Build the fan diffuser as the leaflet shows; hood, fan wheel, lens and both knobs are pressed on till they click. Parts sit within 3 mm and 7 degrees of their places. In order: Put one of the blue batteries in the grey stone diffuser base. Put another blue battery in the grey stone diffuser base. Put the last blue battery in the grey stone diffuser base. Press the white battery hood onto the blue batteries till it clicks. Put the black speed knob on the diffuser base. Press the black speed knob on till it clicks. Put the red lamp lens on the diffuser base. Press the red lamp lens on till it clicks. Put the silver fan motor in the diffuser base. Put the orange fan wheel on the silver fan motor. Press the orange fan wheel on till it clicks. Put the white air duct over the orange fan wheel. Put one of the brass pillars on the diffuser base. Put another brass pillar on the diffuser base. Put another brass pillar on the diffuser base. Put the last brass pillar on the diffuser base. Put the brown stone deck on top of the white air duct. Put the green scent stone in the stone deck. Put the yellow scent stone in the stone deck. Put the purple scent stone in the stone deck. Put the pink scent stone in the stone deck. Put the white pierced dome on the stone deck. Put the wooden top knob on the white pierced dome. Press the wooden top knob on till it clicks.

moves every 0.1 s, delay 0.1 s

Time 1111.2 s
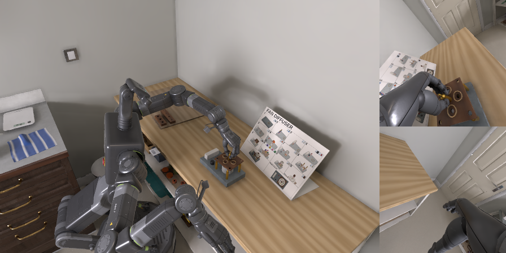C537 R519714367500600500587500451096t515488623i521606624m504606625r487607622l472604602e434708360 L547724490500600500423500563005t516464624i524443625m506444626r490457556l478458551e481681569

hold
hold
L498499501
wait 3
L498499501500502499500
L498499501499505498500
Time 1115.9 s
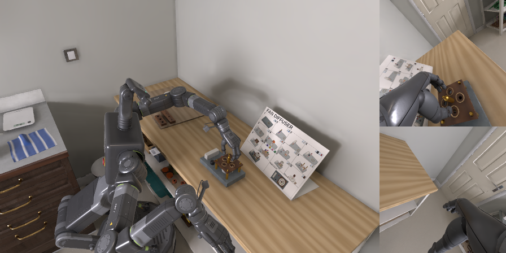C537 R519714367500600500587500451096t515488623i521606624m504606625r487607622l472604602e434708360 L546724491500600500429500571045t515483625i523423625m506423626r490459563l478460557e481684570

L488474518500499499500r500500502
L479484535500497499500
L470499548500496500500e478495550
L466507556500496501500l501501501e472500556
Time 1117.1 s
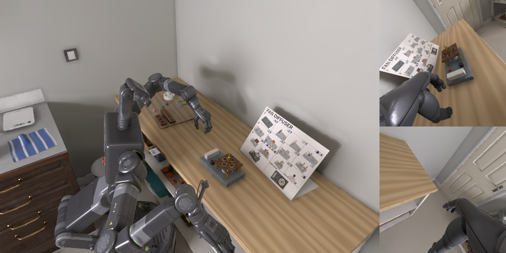C537 R519714367500600500587500451096t515488623i521606624m504606625r487607622l472604602e434708360 L511724547501600499420501560046t515484625i523423625m506422625r490459566l479461560e444686619

L466509555501496501500e443515523
L467508554500496500500e440514518
L467508555500496500500
L467509555500496501500
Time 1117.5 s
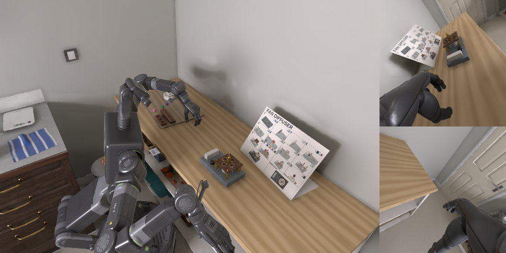C537 R519714367500600500587500451096t515488623i521606624m504606625r487607622l472604602e434708360 L497728570501600500416501554046t515484625i523423625m506422625r490459566l479461560e418692629

L467508555500496501500
L467508555500496500500
L467509556500496500500
L467509555500496501500
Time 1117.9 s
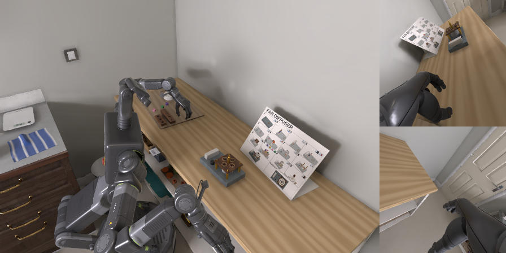C537 R518714367500600500587500451096t515488623i521606624m504606625r487607622l472604602e434708360 L483731593501600500413501549046t515484625i523423625m506422625r490459566l479461560e393698630

L467509555501496501500
L468508554501496501500
L468508554500495500500e469508489
L468509555500495500500e474509489
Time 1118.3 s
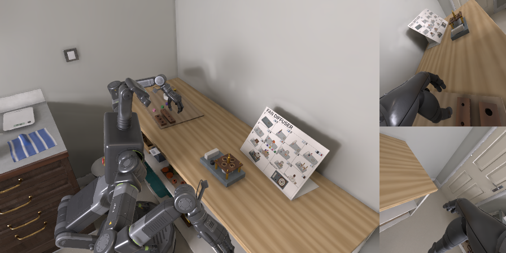C537 R518714367500600500587500451096t515488623i521606624m504606625r487607622l472604602e434708360 L468735616500600500410500544046t515484625i523423625m506422625r490459566l479461560e375702625

L468509554500496500500e481508491
L468509555501496501500
L468509555501496501500
L469508554500496501500
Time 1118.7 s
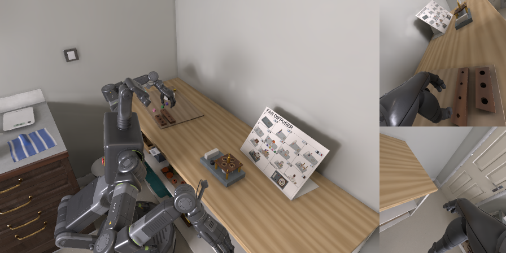C537 R518714367500600500587500451096t515488623i521606624m504606625r487607622l472604602e434708360 L454739639500600500407500538046t515484625i523423625m506422625r490459566l479461560e365705621

L471509549500496500500
L481514533
L491519516
L498514506
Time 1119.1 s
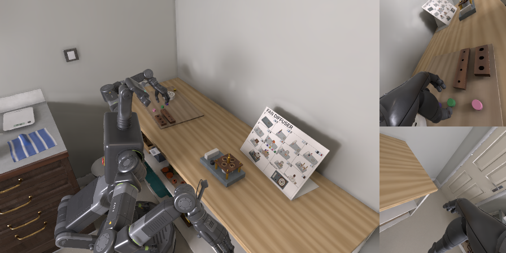C537 R518713367500600500587500451096t515488623i521606624m504606625r487607622l472604602e434708360 L444744656501600499406501534046t515484625i523423625m506422625r490459566l479461560e363705620

hold
hold
hold
hold
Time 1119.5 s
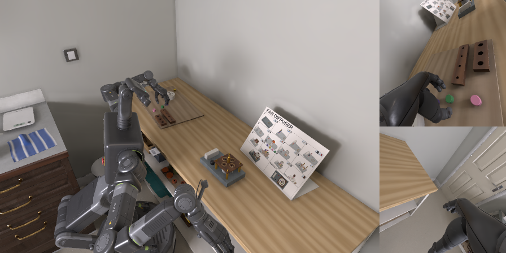C537 R518714367500600500587500451096t515488623i521606624m504606625r487607622l472604602e434708360 L443747657500600500406500534046t515484625i523423625m506422625r490459566l479461560e363705620

hold
L503500499
hold
hold
hold
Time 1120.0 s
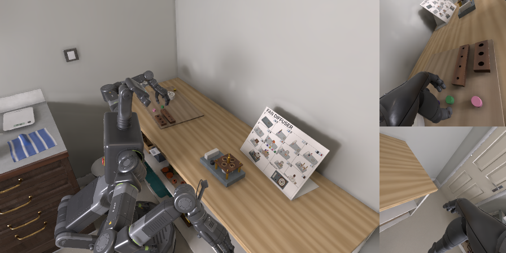C537 R518714367500600500587500451096t515488623i521606624m504606625r487607622l472604602e434708360 L444747657500600500406500534046t515484625i523423625m506422625r490459566l479461560e364705620

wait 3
L501506500t500495500i500504500m500505500
L500513500
L500514500t500495500i500504500m500505500
L500510500t500495500i500504500m500505500
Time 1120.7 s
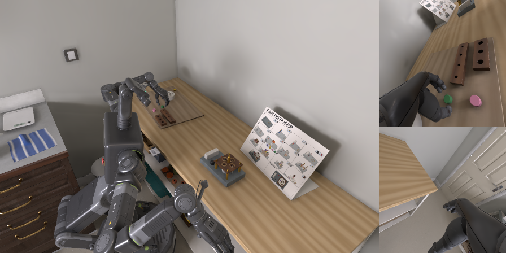C537 R518714367500600500587500451096t515488623i521606624m504606625r487607622l472604602e434708360 L444751657500600500406500534038t515480625i523426625m506427625r490459566l479461560e363705620

L501505499t500495500i500504500m500505500
Lt500495500i500504500m500505500
Lt500495500i500504500m500505500
Lt500495500i500504500m500505500
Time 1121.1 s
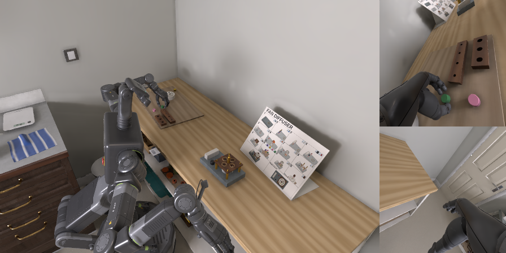C537 R518714367500600500587500451096t515488623i521606624m504606625r487607622l472604602e434708360 L444753657500600500406500534028t515474625i523431625m506432625r490459566l479461560e363705620

Lt500495500i500504500m500505500
Lt500495500i500504500m500505500
Lt499495500i500504500m500505500
Lt499499499i500504500m500500499
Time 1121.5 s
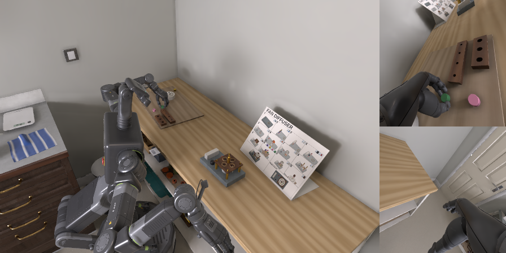C537 R518714367500600500587500451096t515488623i521606624m504606625r487607622l472604602e434708360 L444753657500600500406500534018t516470625i523435625m506437626r490459566l479461560e363705620

Li500504500m500500499
Lt500500499i500504500
L500499501t500495499i500500499m500502500
L500498501t501490498i500501499m500504499r500500499l500500498
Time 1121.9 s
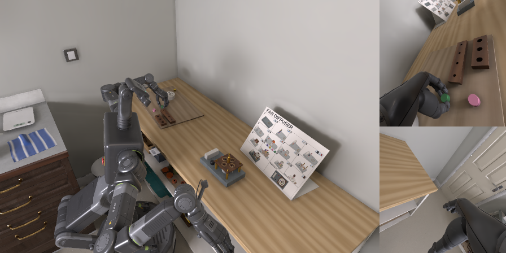C537 R518714367500600500587500451096t515488623i521606624m504606625r487607622l472604602e434708360 L444753657500600500406500534018t515470624i524439626m506437625r490459566l479461560e363705620

L501495500t501489498m500504499r500500497e500504500
L502490499i499503499m500505498l501500497
L504477495500499500500i499504499r500500497
L508466489m500506498r500500497l501499497
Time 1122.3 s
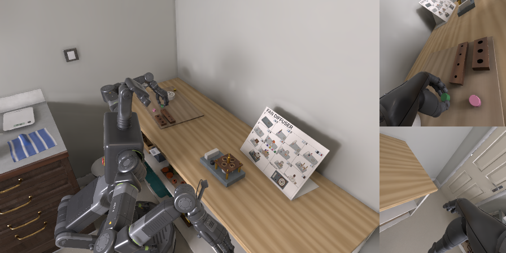C537 R518713367500600500587500451096t515488623i521606624m504606625r487607622l472604602e434708360 L444750657500600500406500534015t515468624i524437625m506437626r490459563l479461557e363706620

L518471472501499501500
L528482455501499501500r500500497l500500498
L533489446500498500500r500500497l500500498
L534490445500498499500t500490497l500500498e507500504
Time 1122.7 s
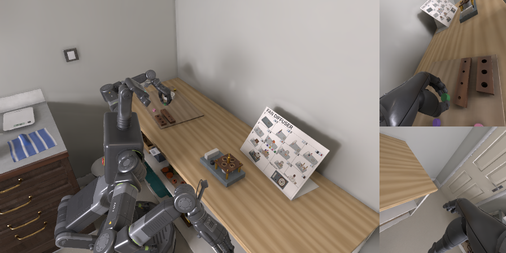C537 R518714367500600500587500451096t515488623i521606624m504606625r487607622l472604602e434708360 L452739643500600501405499532015t515468625i523438625m507438626r490460560l479461555e363705620

L534491445500498499500i499504499r500499497l500499498e512499506
L534491446500498500500m499506497l500499498e518496509
L534491446500498500500i499505499e525494512
L534490446500498500500t501490497r499499499l500499499
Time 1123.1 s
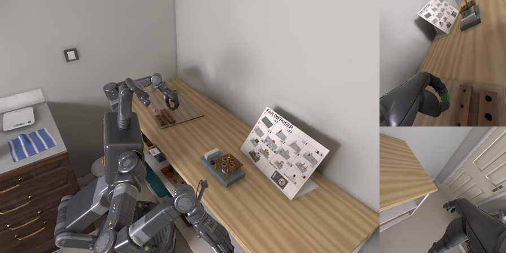C537 R518714367500600500587500451096t515488623i521606624m504606625r487607622l472604602e434708360 L467736620500600502404499529015t515468624i523438625m506438625r490459557l479460552e368704623

L533490446501498499500t501489497
L533491447r499498499l500499499
L533491447500498500500t500489497
L533491446500497500500
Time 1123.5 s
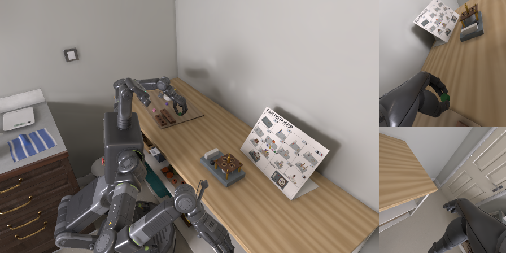C537 R518714367500600500587500451096t515488623i521606624m504606625r487607622l472604602e434708360 L481731597500600503404500527015t516468624i523438625m506438625r490457556l478459551e384700628

L533491446e562484503
L533491446500498499500
L533490446500498499500
L533490447500498500500
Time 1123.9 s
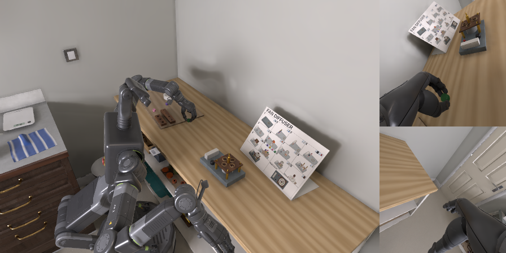C537 R518714367500600500587500451096t515488623i521606624m504606625r487607622l472604602e434708360 L495728574501600504403500524015t516468624i523438625m506438625r490457556l478458551e410694630

L533490447500498500500e566480478
L533490446500498499500
L532490447501498499500
L532490446501498499500
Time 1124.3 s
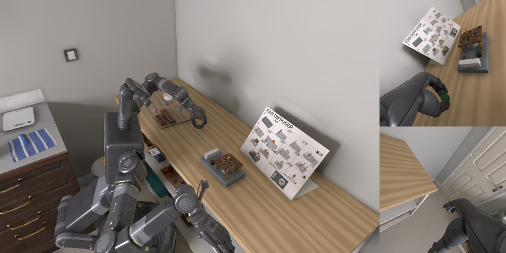C537 R519714367500600500587500451096t515488623i521606624m504606625r487607622l472604602e434708360 L510724551500600505402499521015t516468624i523438625m506438625r490457556l478458551e438686622

L532490446500498499500e552485456
L532490446500498499500e547484451
L532491447e542487448
L532490446501498499500e537487445
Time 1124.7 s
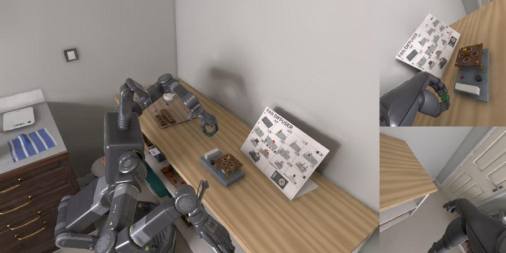C537 R519714367500600500587500451096t515488623i521606624m504606625r487607622l472604602e434708360 L524720528500600506402499518015t516468624i523438625m506438625r490457556l478458551e461680603

L531490446
L531490447500498499500t499489497
L532490448500498499500
L531491448500498499500e518495435
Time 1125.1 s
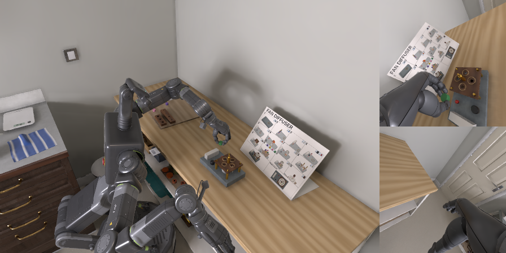C537 R519714367500600500587500451096t515488623i521606624m504606625r487607622l472604602e434708360 L538716505500600507401499515015t515468624i523438625m506438625r490457556l478458551e475676579

L528497452501499499500
L524505460501499499500
L516519475502499498500
L507530489503500498500
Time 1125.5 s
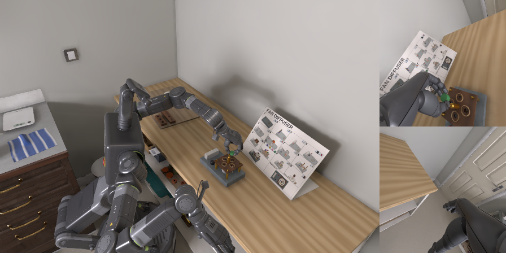C537 R519714367500600500587500451096t515488623i521606624m504606625r487607622l472604602e434708360 L550717486500600509401499513015t515468624i523438625m506438625r490457556l478458551e481676554

L502533499503500499500
L500527501502500499500
L499516501e501505498
hold
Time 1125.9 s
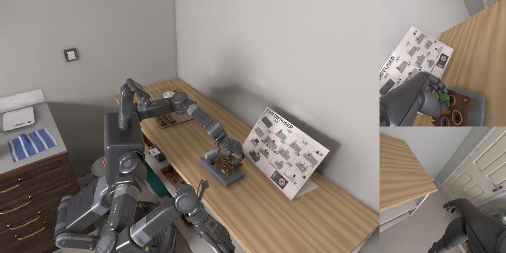C537 R519714367500600500587500451096t515488623i521606624m504606625r487607622l472604602e434708360 L551730485501599513401500513015t515468624i523438625m506438625r490457556l478458551e483683550

hold
L498499501
hold
hold
hold
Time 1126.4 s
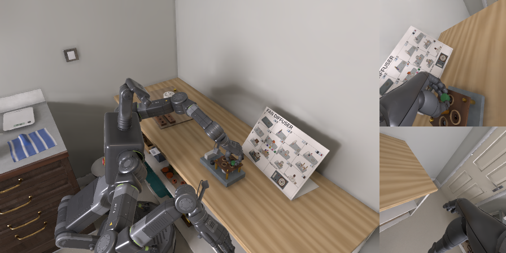C537 R519714367500600500587500451096t515488623i521606624m504606625r487607622l472604602e434708360 L551730484502599513401500513015t515468624i523438625m506438625r490457556l478458551e483682550

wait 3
L498498502
L497498502
hold
hold
L497501500499500501500
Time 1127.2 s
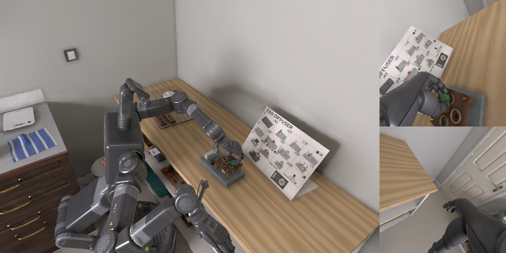C537 R519714367500600500587500451096t515488623i521606624m504606625r487607622l472604602e434708360 L551730485502599513401500513015t515468624i523438625m506438625r490457556l478458551e483682550

L496503500498500501500
L497504501
L498503501499500500500
L499501499
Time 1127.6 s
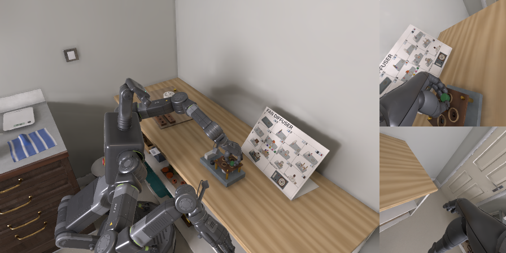C537 R519714367500600500587500451096t515488623i521606624m504606625r487607622l472604602e434708360 L550732485501599511401499513015t515468624i523438625m506438625r490457556l478458551e484683551

L499500498499500500500
L498500500495500501500
L499500503491500501500
L499500505491500501500
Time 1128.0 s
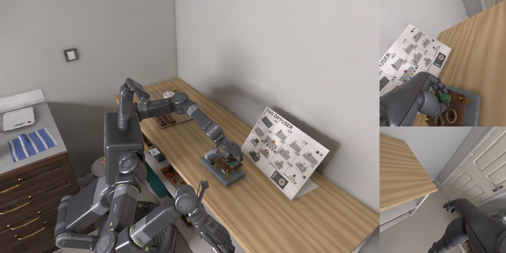C537 R519714367500600500587500451096t515488623i521606624m504606625r487607622l472604602e434708360 L550733484500600506401499513015t515468624i523438625m506438625r490457556l478458551e484684552

L499500504493500501500
hold
hold
hold
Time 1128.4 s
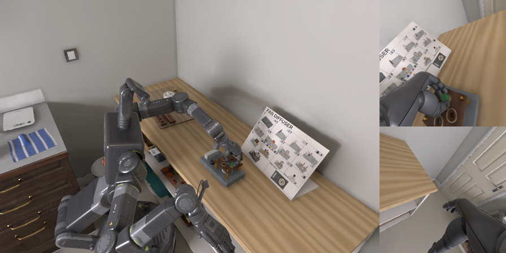C537 R519714367500600500587500451096t515488623i521606624m504606625r487607622l472604602e434708360 L550733485499600498401499513015t515468624i523438625m506438625r490457556l478458551e484686557

hold
L499500501
hold
hold
Lt500495499i500503499m500503499
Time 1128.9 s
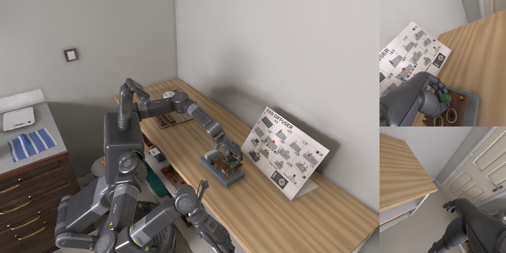C537 R519714367500600500587500451096t515488623i521606624m504606625r487607622l472604602e434708360 L550733485499600498401499513015t515468624i523438625m506438625r490457556l478458551e484686557

L499499500t500499500i500499500m500500501
Lt500501500m500499500
Lt500501500i500498500m500498500
L499499501t500502500i500498500m500497500
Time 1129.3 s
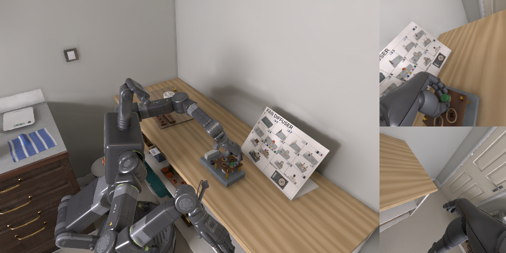C537 R519714367500600500587500451096t515488623i521606624m504606625r487607622l472604602e434708360 L550733485499600498401499513017t515469625i523437625m506438625r490457556l478458551e484686557

Lt500502500i500497500m500496500
L499497501t500509499i500491500m500490500r500502504l500501503
L499495501t500513499i500487500m500483500r500501504
L498490500501500499500m501488500r500502507l501502506
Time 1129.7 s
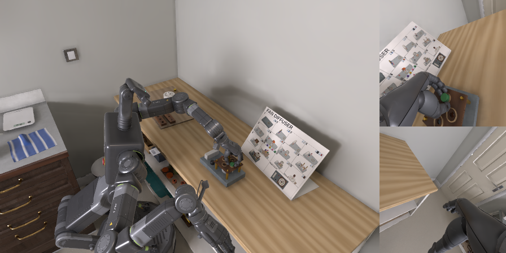C537 R519714367500600500587500451096t515488623i521606624m504606625r487607622l472604602e434708360 L550733485499600498401499513025t515473625i523433625m506433625r490457556l478459551e484686557

L498484500502500499500m501495500r500500504l501501503
L498472501r500500504
L498461505500499499500r500500502l500500502e495479498
L492465521500496499500r500500502e493479514
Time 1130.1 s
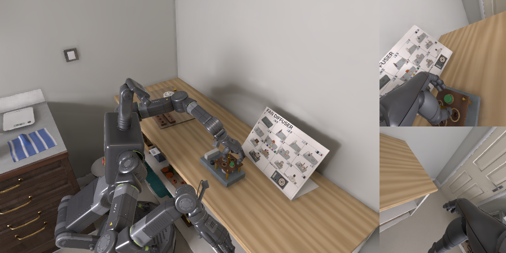C537 R519714367500600500587500451096t515488623i521606624m504606625r487607622l472604602e434708360 L550726485499600500401499513046t514483624i523423625m506422625r490459563l478460556e483683556

L485478540501493499500r500500502e491484532
L481492553500491500500l501500502e488491546
L479501558500490500500r500501501
L478505561501490500500
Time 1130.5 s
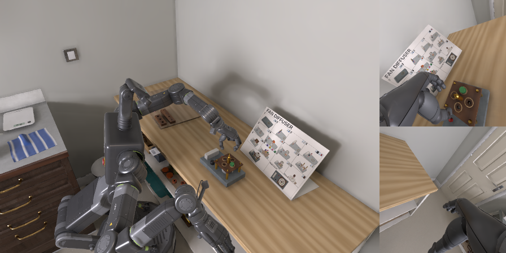C537 R519714367500600500587500451096t515488623i521606624m504606625r487607622l472604602e434708360 L545716498501600500400501504047t515484624i523423625m507422625r490459565l478460558e479676568

L478506560501490500500r500501501
L478507560501489500500e476501546
L477507560500489500500e472501545
L477505561500489499500e469503544
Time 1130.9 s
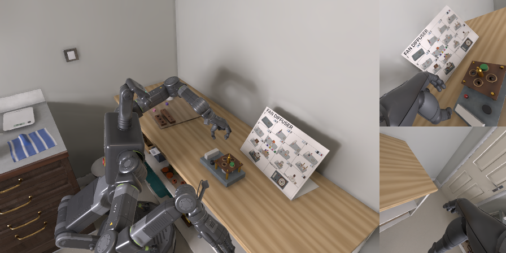C537 R519714367500600500587500451096t515488623i521606624m504606625r487607622l472604602e434708360 L536719524501600501401502489047t515484624i523423625m507422625r490460566l479461559e470677590

L477507561501490500500e467506542
L478507561501490500500e466506537
L478505561501489500500
L478505560501489500500
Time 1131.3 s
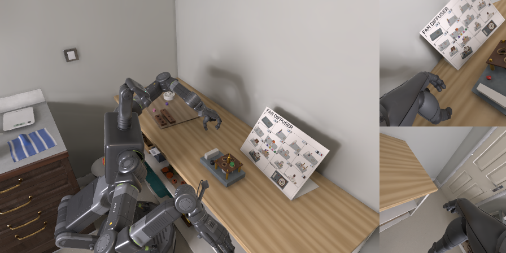C537 R519714367500600500587500451096t515488623i521606624m504606625r487607622l472604602e434708360 L526722549502600502403503474047t515484624i523423625m507422625r490460566l479461559e456679608

L478505560501489500500
L478506560501490500500e457509527
L478506561500490499500
L479506560500489499500
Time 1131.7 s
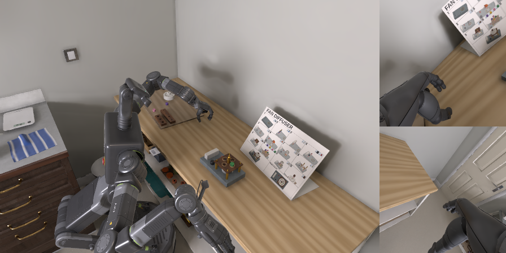C537 R519714367500600500587500451096t515488623i521606624m504606625r487607622l472604602e434708360 L517725575502600503409504459047t515484624i523423625m507422625r490460566l479461559e438684621

L478506561501489500500
L478506560501489500500
L478506560501490499500e458511510
L478506561501489499500e459509507
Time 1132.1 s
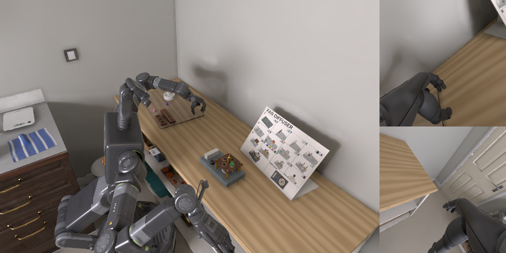C537 R519714367500600500587500451096t515488623i521606624m504606625r487607622l472604602e434708360 L508728600503600504416505445047t515484624i523423625m507422625r490460566l479461559e420690628

L479505559501490499500
L479506560501489500500
L479507559500489500500
L479506560500489500500
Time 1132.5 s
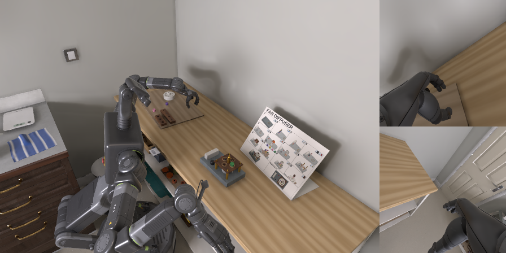C537 R518714367500600500587500451096t515488623i521606624m504606625r487607622l472604602e434708360 L499730625503600505426506433047t515484624i523423625m507422625r490460566l479461559e404694630

L479506560501490499500
L479506559501490499500
L479506560501489499500
L479506559501489499500
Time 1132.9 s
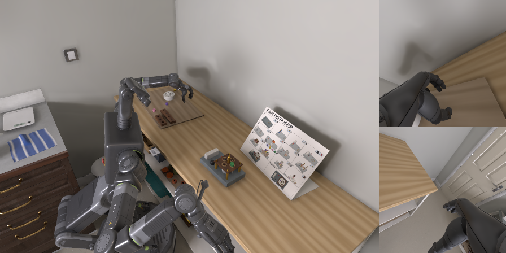C537 R518714367500600500587500451096t515488623i521606624m504606625r487607622l472604602e434708360 L489733651503600506437507423047t515484624i523423625m507422625r490460566l479461559e394698630

L479506559501490499500
L479506559501490499500
L479506559501489500500
L480506559501489500500
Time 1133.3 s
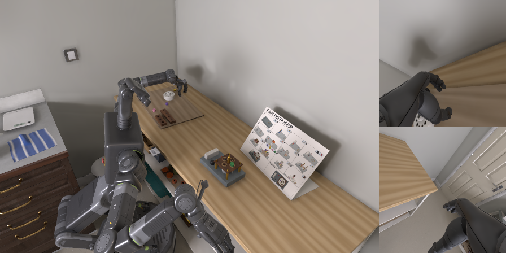C537 R518714367500600500587500451096t515488623i521606624m504606625r487607622l472604602e434708360 L480736676503600507450508414047t515484624i523423625m507422625r490460566l479461559e390700630

L480506560501489499500e512497502
L480506558501490499500e516495503
L480505558502490499500e524494503
L483505553502490499500
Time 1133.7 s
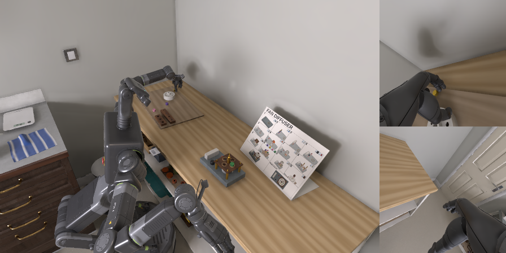C537 R518714367500600500587500451096t515488623i521606624m504606625r487607622l472604602e433708360 L471739701503600508464508407047t515484624i523423625m507422625r490460566l479461559e395699630

L485505549501491499500
L490510534501494500500
L495517518501496500500
L499516506
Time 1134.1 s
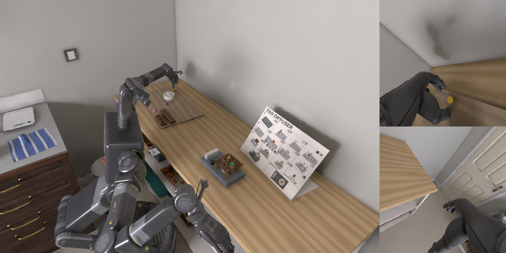C537 R518714367500600500587500451096t515488623i521606624m504606625r487607622l472604602e433708360 L463742721502600509476509403047t515484624i523423625m507422625r490460566l479461559e409698630

L500508502501500500500
hold
L501499499
hold
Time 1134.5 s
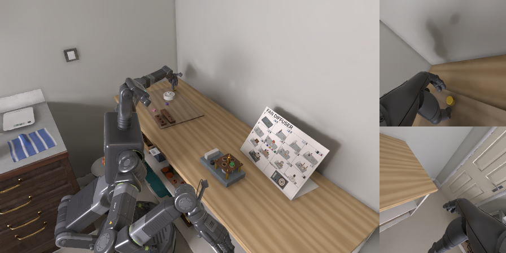C537 R518714367500600500587500451096t515488623i521606624m504606625r487607622l472604602e434708360 L463747723502600509477510403047t515484624i523423625m507422625r490460566l479461559e411700630

hold
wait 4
L501498499
hold
L501499499
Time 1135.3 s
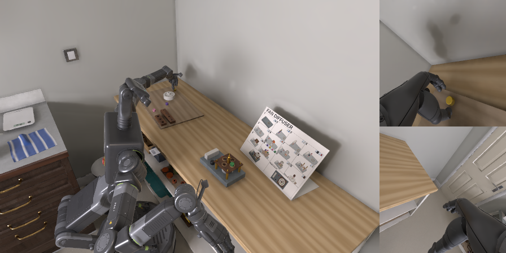C537 R518714367500600500587500451096t515488623i521606624m504606625r487607622l472604602e434708360 L463747723502600510477510403047t515484624i523423625m507422625r490460566l479461559e411699630

L501499499
hold
hold
L500503499t500495500i500505500m500504500
L500510499
